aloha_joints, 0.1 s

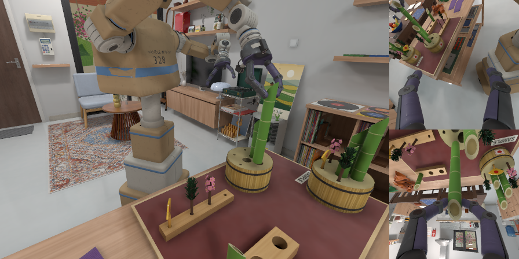R joints 123 7 -128 77 -80 1 110, 553 -304 325, 43 -48 -77, 75 66 0, 21, tips 0 -18 146, 0 20 146. L joints 61 59 -44 130 -67 13 144, 331 144 287, 11 -75 -65, -93 15 -33, 126, tips 0 75 146, 0 -74 147. Torso joints 555. Base. Camera 525 -824 421, -30 87 -39, 94 33 2
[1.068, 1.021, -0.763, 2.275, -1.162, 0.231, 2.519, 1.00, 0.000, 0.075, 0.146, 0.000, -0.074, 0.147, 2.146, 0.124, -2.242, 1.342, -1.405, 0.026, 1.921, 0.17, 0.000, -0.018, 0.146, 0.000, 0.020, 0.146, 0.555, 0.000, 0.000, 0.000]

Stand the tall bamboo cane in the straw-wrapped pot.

[1.073, 1.019, -0.763, 2.275, -1.164, 0.232, 2.523, 1.00, 0.000, 0.075, 0.146, 0.000, -0.074, 0.147, 2.148, 0.097, -2.262, 1.338, -1.389, 0.047, 1.940, 0.05, 0.000, -0.005, 0.140, 0.000, 0.000, 0.138, 0.554, 0.000, 0.000, 0.000]
